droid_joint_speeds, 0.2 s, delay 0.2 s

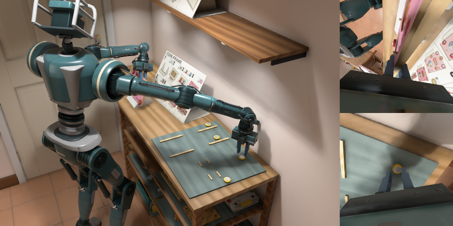R joints 73 72 -115 30 126 -65 -47, 330 -735 851, 0 0 -100, -1 -100 0, 26. L joints 74 -2 -72 37 -81 101 -77, 494 -26 950, -50 -28 -82, 81 -50 -32, 12. Torso joints 441. Base. Camera -863 -1101 1879, 70 45 -55, 54 -84 -1

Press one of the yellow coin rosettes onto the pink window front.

[-0.20, -0.10, 0.07, -0.18, 0.14, 0.02, -0.10, 0.76, 0.00, 0.01, 0.00, 0.01, 0.00, 0.00, 0.01, 1.00, 0.000, 0.000, 0.000, 0.00]
